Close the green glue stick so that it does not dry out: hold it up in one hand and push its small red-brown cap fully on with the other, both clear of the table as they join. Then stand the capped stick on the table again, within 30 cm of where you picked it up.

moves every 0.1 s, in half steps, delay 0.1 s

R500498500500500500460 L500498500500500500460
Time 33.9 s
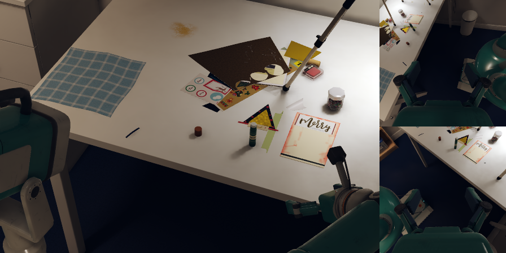C544 R551742446468565569592504539096e514702361 L416734476580559503491518402096e359699403

R499502510502500499460 L508502507500496500460
R496508525503502501460 L521510520498492501460
R492518546505502502460 L536522539497488502460
R490524563508502502470 L549532555494484501465
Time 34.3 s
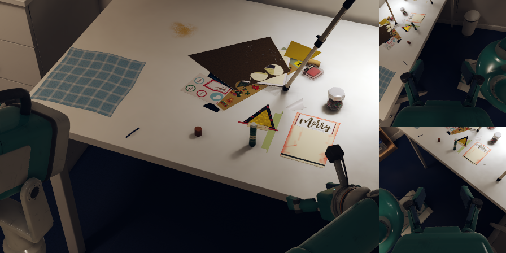C544 R550744451468564570592504538064e515702363 L421736480580560507496516401070e359699406

R488530576508504502500 L560538562494480501500
R486532581508504502500 L566542568497480502500
R484534585508504502500 L567542570497480502500
R485534587508504502500 L568544572497480502500
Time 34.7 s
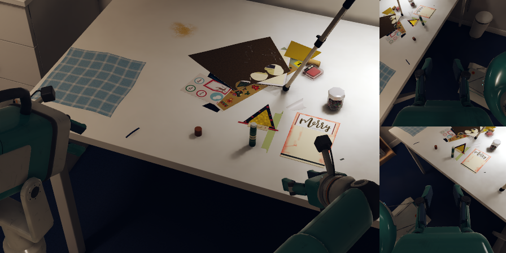C544 R547751468469559574593503536048e520705371 L434745494577562515509512401048e363699419

R485536584507504501500 L568544572496480500500
R485536584509504500500 L568544572496478500500
R485536584510504501500 L566546573495478503500
R485536584510504501500 L568546572497480502500
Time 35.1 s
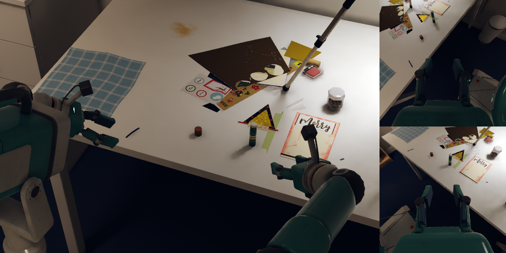C544 R544759487470555578594502534048e524710383 L449756510573564523524508403048e372702435

R486538586508504502500 L568548572497480502500
R485538584508504502500 L567548570496478500500
R484538582510504501500 L567548570496478500500
R484540582510504501500 L566548568497480502500
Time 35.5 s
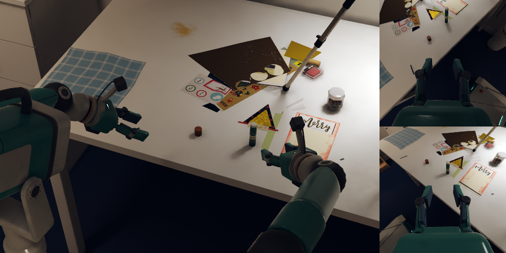C544 R541767503471550582595502532048e526715393 L462765523569565530536505407048e381707446

R484542582510504501500 L566550568497480502500
R485544580510504501500 L566554568497480502500
R484546578510504501500 L565556567496480500500
R486548577508504502500 L561558564496478500500
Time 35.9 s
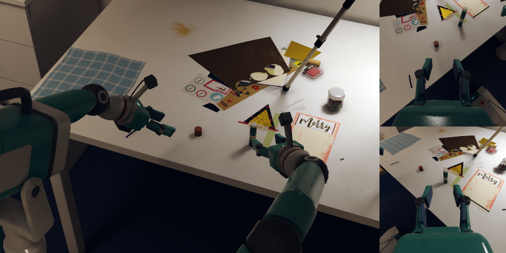C544 R538779522473544586595501530048e527728410 L478779539563568538550502413048e400721461

R488546569508504502500 L555556556497480502500
R489540554509504500500 L546550545497482502500
R491530537507504501500 L532538532498484501500
R495520524505502502500 L518526520498486501500
